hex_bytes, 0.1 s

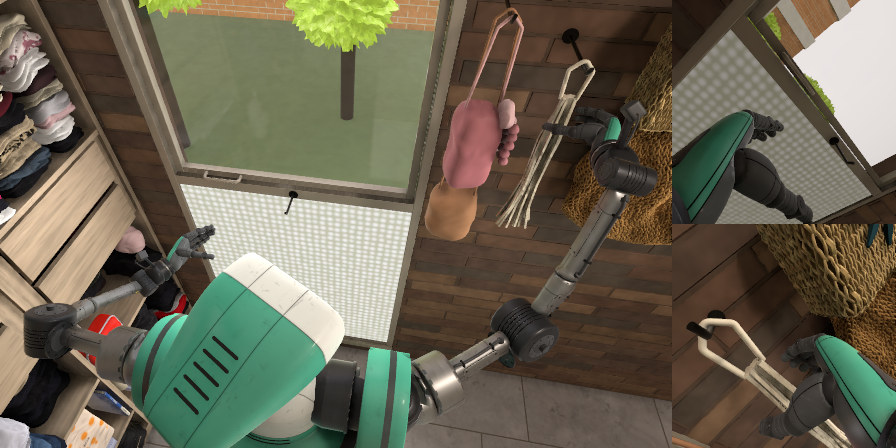R 471 493 726, -47 28 84, 87 -1 49, 78, tips 15 0 124, 21 93 126, 4 93 125, -12 94 122, -27 93 108. L -394 998 820, 98 0 21, 21 0 -98, 96, tips 15 12 123, 21 -106 124, 4 -106 125, -13 -107 122, -28 -104 102. Camera 2003, 0 74 67, 100 0 0

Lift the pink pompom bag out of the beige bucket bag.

7D37CF7697F07ED7DE2A980080080080181E8027FF8178008008117FF7F88148028008027FE801800800000800800800800800800800800800800800800800800800
